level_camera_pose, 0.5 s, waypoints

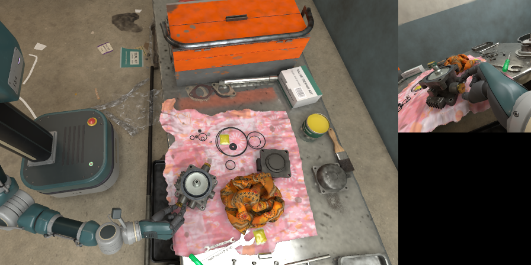R -53 828 105, 56 45 70, 83 -27 -49, 7, tips 2 31 125, 27 63 126, 7 44 76, -10 41 67, -21 40 60. Camera 862, 1 91 41, 100 -2 0
R487707276556545570583473451007t500500500i500500500m500500500r500500500l500500500

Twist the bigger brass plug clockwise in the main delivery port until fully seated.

R487707277555545570583473451000t513502499i490497498r500500499
